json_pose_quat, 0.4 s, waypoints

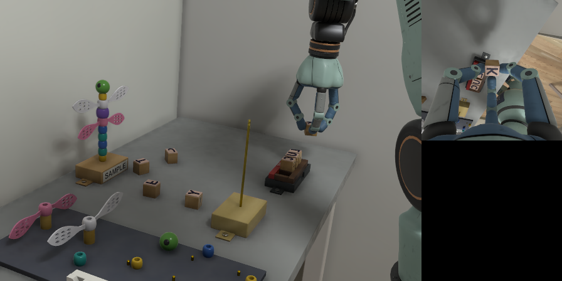R 246 -330 93, 1 -1 -100, -100 6 -1, 21, tips 0 -20 146, 18 12 146, -12 7 143. Base. Camera -33 668 407, 43 -84 -34, -87 -48 7
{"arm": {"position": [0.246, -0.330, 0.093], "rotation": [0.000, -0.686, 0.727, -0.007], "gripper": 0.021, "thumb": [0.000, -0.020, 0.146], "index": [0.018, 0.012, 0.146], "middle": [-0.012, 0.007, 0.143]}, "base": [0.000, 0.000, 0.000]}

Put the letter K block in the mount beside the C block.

{"arm": {"position": [0.248, -0.200, 0.094], "rotation": [0.008, -0.527, 0.850, 0.000], "gripper": 0.006, "thumb": [0.000, -0.015, 0.144], "index": [0.013, 0.005, 0.143]}}
